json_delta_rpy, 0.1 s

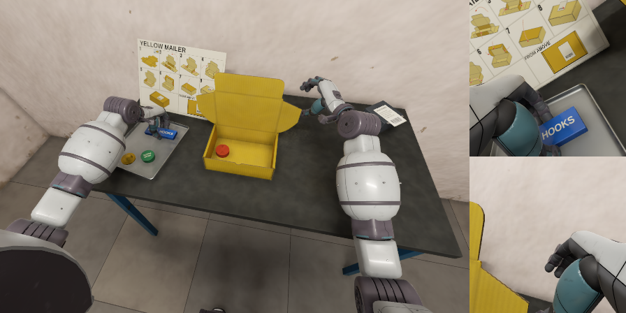R 806 -114 986, 47 51 -72, 83 1 55, 73, tips 21 11 153, 30 104 155, 6 105 154. L 699 463 804, 0 -1 -100, -100 5 0, 40, tips 22 -26 153, 30 -87 154, 6 -87 154. Base. Head 11 54. Camera 126 15 1518, 57 12 -81, 20 -98 0

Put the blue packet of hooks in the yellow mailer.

{"left": {"position": {"x": 0.1, "y": 0.0, "z": 3.0}, "grip": 0.22}}
